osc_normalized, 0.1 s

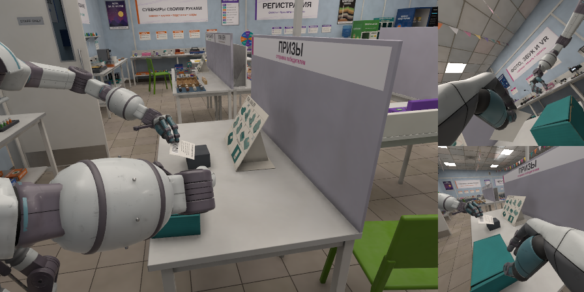R 696 -180 957, -36 53 -77, 70 70 15, 28, tips 22 34 153, 30 83 155, 6 83 154. L 662 232 973, 36 -73 -58, -27 52 -81, 0, tips 21 -48 152, 29 -64 154, 6 -64 154. Base. Camera 690 -870 1400, 14 91 -39, 99 -17 -3

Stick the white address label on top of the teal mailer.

[0.009, 0.035, 0.027, -0.107, -0.123, 0.100, 0.53, 0.000, 0.000, 0.000, 0.000, 0.000, 0.000, 0.000, 0.000, 0.000, -0.022, -0.145, 0.002, -0.017, -0.011, -0.011, 1.00, 0.000, 0.000, 0.000, 0.000, 0.000, 0.000, 0.000, 0.000, 0.000, 0.000, 0.000, 0.000]
